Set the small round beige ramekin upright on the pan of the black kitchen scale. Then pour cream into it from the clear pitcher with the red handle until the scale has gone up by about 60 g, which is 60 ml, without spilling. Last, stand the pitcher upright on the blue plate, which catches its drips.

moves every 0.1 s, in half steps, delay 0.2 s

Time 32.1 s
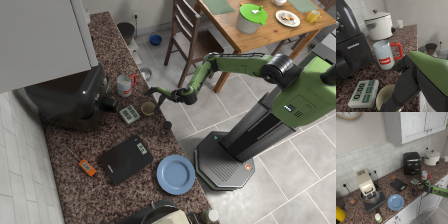C559 R499725396436570470458500591096t515488623i521601626m504606625r488607622e581697449

R490534493500482500500
R488544492500476500500
R492544494500474500500
R495538497500476500500t500504501i500499500m500496500r500496500
R498528499500482500500i500498500m500495500r500495500
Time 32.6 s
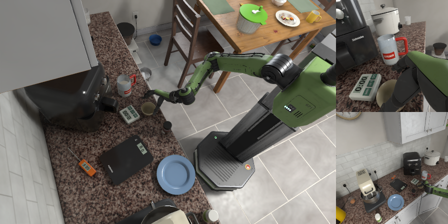C559 R497732394440571463447500585096t515488623i521601626m504606625r488607622e583697451

R500518500500490500500t500508501m500495500
R500508500500496500500t499507501m500495500r500496500
R500502500500498500500t499506500i500504498m500495500r500496500
Rt500504500m500495500r500496500
Rt500504500i500509498m500495500r500496500
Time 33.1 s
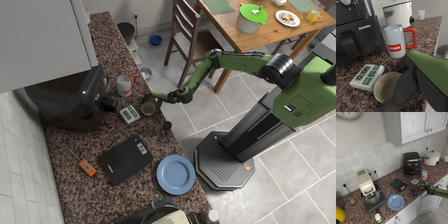C559 R497738394446571454436500576086t515496625i521595627m504600625r488601622e585696454

Rt500504500m500495500r500496500
Rt500504500m500495500r500496500
Rt500504500m500495500r500496500
Rt500504500m500495500r500496500
Rt500504500m500495500r500495500
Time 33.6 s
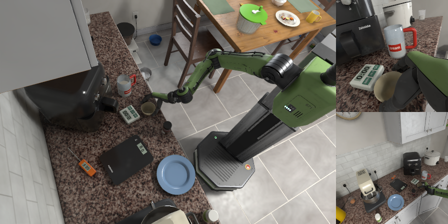C559 R497738394446571454435500576079t515502625i521601626m504592625r488594622e585695454

Rt500504500i500499500m500499500r499500500
Rt500513500i500495501m500497499
R501496498500504500500t501521499i500491502m500494499r500502500
R501490498500506500500t501521499i500493501m500492499
R501482498500510500500t501521498i500493501m500490499r500499500
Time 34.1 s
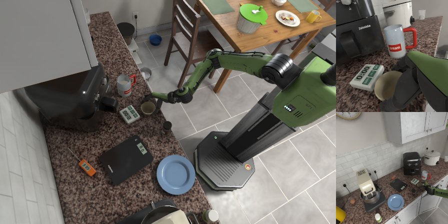C559 R497738394446571454435500576073t515506624i521597627m504590625r487591622e585695454

R501478498500512500500
R501480498500510500500
R501486498500506500500
R501492498500504500500
hold
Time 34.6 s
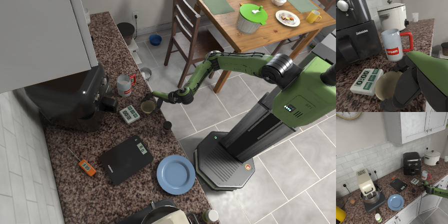C559 R497734394442571459442500582070t515507624i521596627m504590625r487591622e584697452

hold
R498490496502500501500
R493478488502498504500
R487468467501494503500
R478466446501488503500
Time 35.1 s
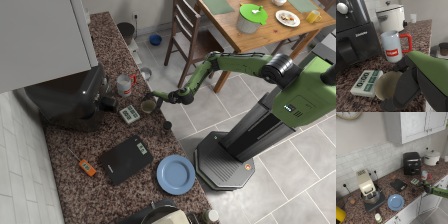C559 R497733393442571461444500583070t515507624i521596627m504590625r487591622e583697451

R471476429500484500500
R467488417498480499500
R465494413498478499500
R465494413498478499500
R467494414500480500500
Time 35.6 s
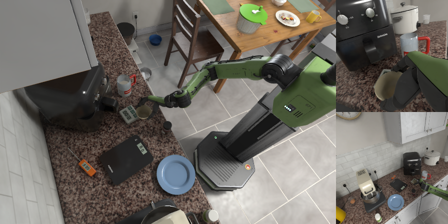C559 R490726378446570453434499575070t515507624i521596627m504590625r487591622e580706437

R468496413500480500500
R469496411500480500500
R471496412500480500500
R471496412499480502500
R471498412499482502500
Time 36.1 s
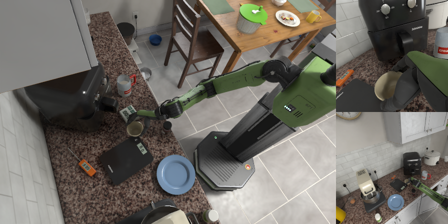C559 R481725353458571444420500561070t515507624i521596627m504590625r487591622e576712413

R474500414500482500500
R476506418500484500500
R482518434500486500500
R489526456499490502500
R494526477500494500500i499494501m501491500
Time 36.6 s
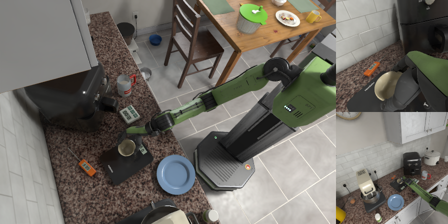C559 R474726329468571437411500546070t515507624i521596627m504590625r487591622e572708390

R497520491
R499510497
hold
R502500501
hold
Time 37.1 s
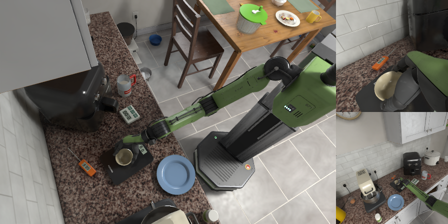C559 R472731322472571435409500541070t515507624i520596627m504590626r487591622e571706384

hold
R500504500
R500508500
R500510500500498500500
R500512500t500516499i499496501m501493499
Rt500505500i500499500m500498500
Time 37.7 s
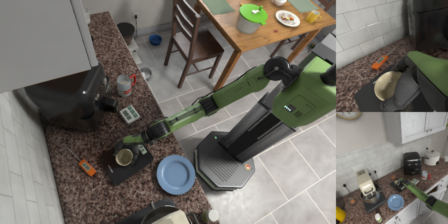C559 R472733322472571435409500541070t515507624i520596627m504590626r487591622e571706384

R502502501500500500500t500499500i500501500m500501500r500501500
Rt500498500i500502499m500502500r500503500
Rt500498500m500503500r500504500
Rt500497500m500504500r500505500
Rt500487500i500506499m500510500r500509500
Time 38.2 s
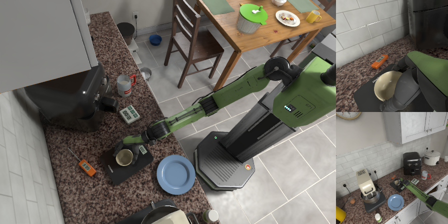C559 R472734322472571435408500540074t515504624i521596627m504591626r487592622e571707384

Rt501486499i500510497
Rt500492499i500512496
Rt500499500i500507498
Rt500497499m500505500r500505500
R502490501499500502500
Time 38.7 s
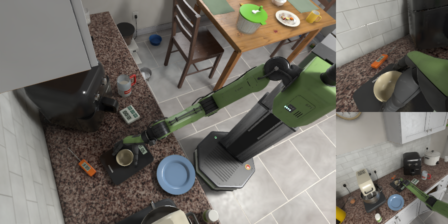C559 R472734322472571435408500540096t515491624i521603625m504602626r487602622e571707384

R504480505499502502500
R508468513498504503500
R514454519497504505500
R526454530497506505500
R536458536497506505500
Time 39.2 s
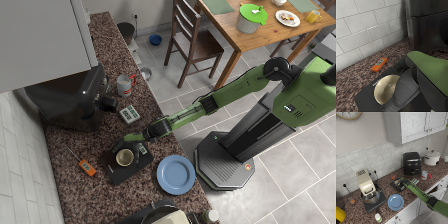C559 R474729324469569435409499542096t515488623i521606624m504606626r487607622e572708386

R538466536498506503500
R535470531498506503500
R525480520
R515488513499502502500
R508496506
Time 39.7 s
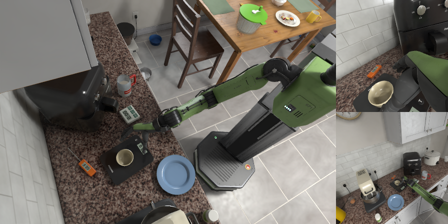C559 R482718334463566435412497547096t515488623i521606624m504606626r487607622e575713398

hold
R501500498
hold
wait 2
R501498513499502502500
R502494528499504504500
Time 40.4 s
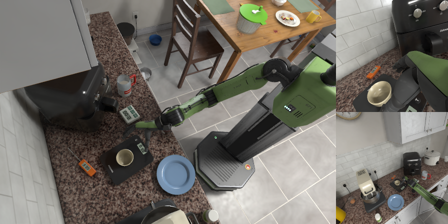C559 R484717335463566435412497547096t515488623i521606624m504606626r487607622e576713401

R504486554499506509500
R506480577497508512500
R507476592497510515500
R510472599500510514500
R507470599500508514500
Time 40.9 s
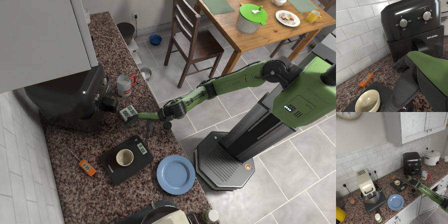C559 R484714348454562436415491552096t515488623i521606624m504606626r487607622e577713413

R502468596501506513500
R490472593502504511500
R476478588502502508500
R463484579501496506500
R454488568502488504500
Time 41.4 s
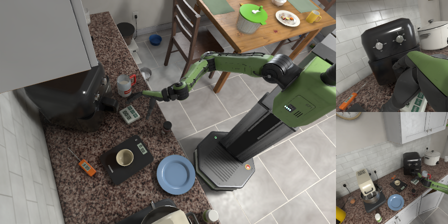C559 R484706375444556439420481557096t515488623i521606624m504606626r487607622e576694446

R454494553503482499500
R461500539502478497500
R470504530501476496500
R477506530500476493500
R483508532500474493500
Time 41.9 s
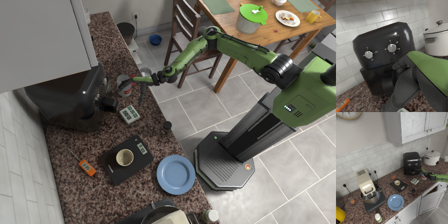C559 R473704390453557432412480543096t515488623i521606624m504606626r487607622e571664458

R487506533499474494500
R491504538496476495500
R496502545496478495500
R498498557498480496500
R497494568498482499500
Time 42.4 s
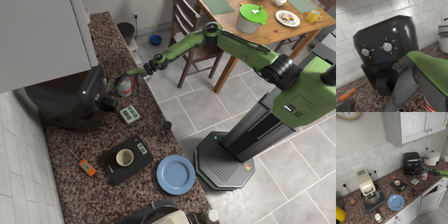C559 R469706399474557423404486522096t515488623i521606624m504606626r487607622e569659457

R493494585496490502500
R489498597492500504500
R490512600492510504500
R494530593493516503500
R505552574493518500500
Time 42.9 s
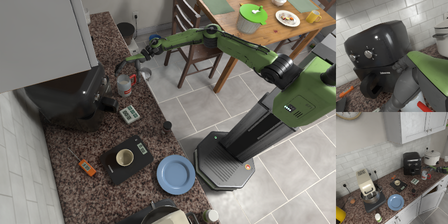C559 R468705421480554418402485515096t515488623i521606624m504606626r487607622e570661458

R514564551492516497500
R512554528495510497500
R511534512497506498500
R505516503
hold
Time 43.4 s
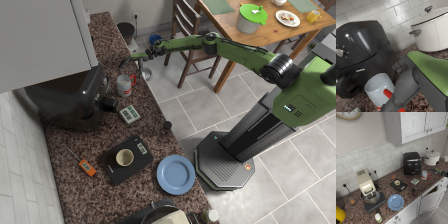C559 R469718437470549419405488528096t515488623i521606624m504606626r487607622e574673458

hold
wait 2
R497502493502502501500
R493506488502504501500
R489512478502510501500
R483516469502514501500
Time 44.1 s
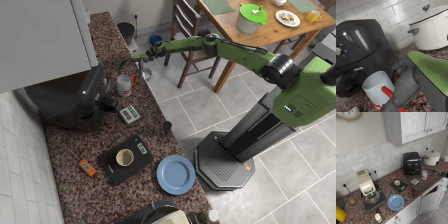C559 R469720436469549419405488529096t515488623i521606624m504606626r487607622e574675457

R480518465501518503500
R480518462501520503500
R484516467500518500500
R488512475500514500500t500509502i500496502m500496500r500496500
R492508483502510501500t500510502m500495500r500495500
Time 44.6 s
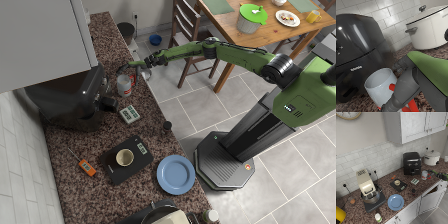C559 R464724429458550424410486541096t515488623i521606624m504606626r487607622e575680456

R493506488502508501500i500495501
Rt500505500i500497500m500496500r500496500
Rt500503500m500496500r500496500
Rt500503500i501506499m500496500r500496500
Rt500504500m500496500r500496500
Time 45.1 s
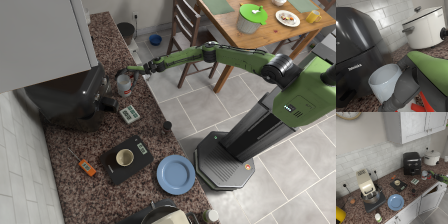C559 R462726425451550429414485549086t515498625i520598627m504601626r487601622e575683454

Rm500496500r500496500
Rt500499500i500503499m500496500r500496500
Rm500496500r500496500
Rm500496500r500496500
Rt500499500m500495500r500496500
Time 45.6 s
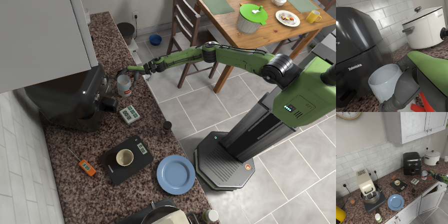C559 R462726424451550429414485549082t515501625i521602625m504594626r487594622e575683454

Rm500495500r500495500
Rm500495500r500495500
Rt500499500m500499500r500495500
Rt500515501i500494502m500496499r500504500
Rt501532499i499485503m500492499
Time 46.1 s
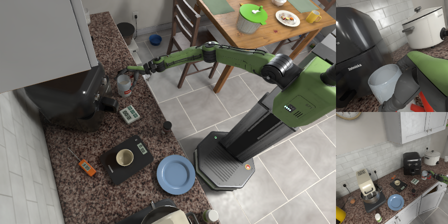C559 R462726425451550429414485549081t515499625i521602626m504588626r487587622e575683454

Rt502543494i499478503m500487498
Rm500486498
Rm500486498r500499500
Rt503541494r500499500
hold
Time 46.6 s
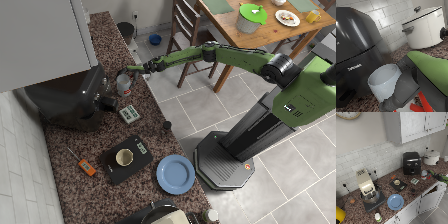C559 R462726425451550429414485549072t515504625i521595627m504587625r487591622e575683454

hold
hold
R501498498
R501496498
R499490497500498500500
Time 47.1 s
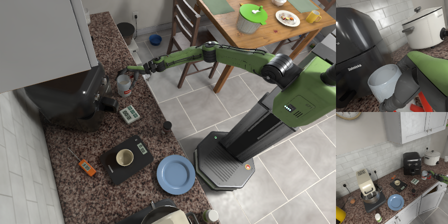C559 R462726425451550429414485549072t515503625i521594627m504587625r487590622e575683454

R500486500
R500486500500498500500
R500488500
hold
R501494498
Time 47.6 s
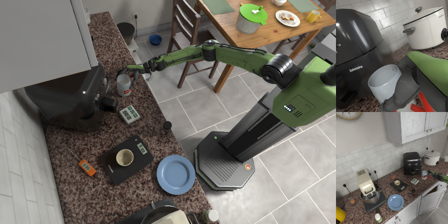C559 R462725425452550428413486548072t514503625i520594628m503587625r487590622e575681455

hold
hold
R502496501
hold
R501494498
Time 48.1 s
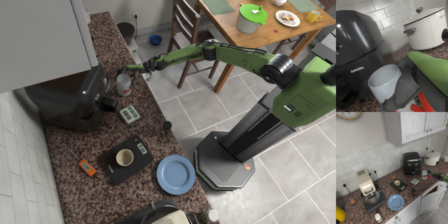C559 R462724424452550428413486548072t514503625i520594628m503587625r487590622e575681455

R499490497501502498500
R500482493502506497500
R499472487502508494500
R503468475502512494500
R509468462505516493500
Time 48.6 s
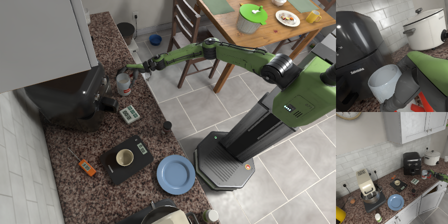C559 R461722424451551429414487549072t513503625i520594628m503587625r487590622e574678456

R517472451503518495500
R527478443502518497500t506542493i500486501
R536484440503518499500
R545486438502516501500
R551486436502514501500
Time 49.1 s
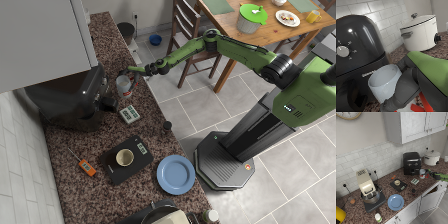C559 R464715414444555438422489561072t514503625i520594628m503587625r487590622e572668458

R559488429500512500500
R556490422501508498500
R544490418
R529492418505500496500
R520494421507498493500
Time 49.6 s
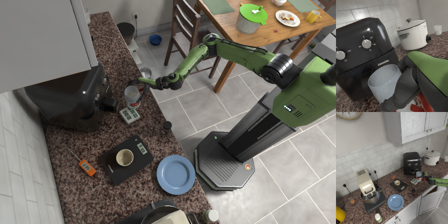C559 R477712395436556447430488571072t515503625i520594628m503586625r487590622e574677456

R511494423510496490500
R506494427513494487500
R502494429516492484500
R497494430517490482500
R494494431518488481500
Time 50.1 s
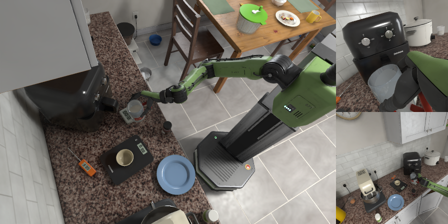C559 R482711375442565451428488569072t515503625i520594628m503586625r487590622e575701436

R495494433522486479500
R494492438523482477500
R492492441522480479500
R491492446522478479500
R491492450521478480500
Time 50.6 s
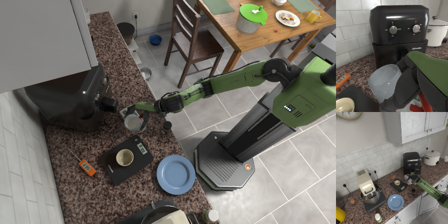C559 R481711357462583459419491557072t515503625i520594628m503586625r487590622e569706408

R488492450518476481500t503542493
R488494450518474484500
R488498453517470485500
R488504460518470488500
R491510467515474489500
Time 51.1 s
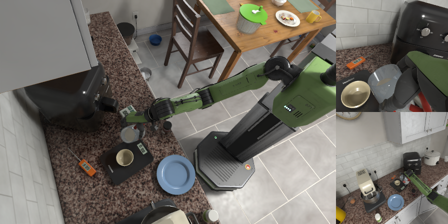C559 R479710343486594470407498537072t515503625i520594628m504586625r487590622e563698388

R493514476513478492500
R496514485509484497500
R497510493507490497500
R499506497504494498500t502542493
R502500501
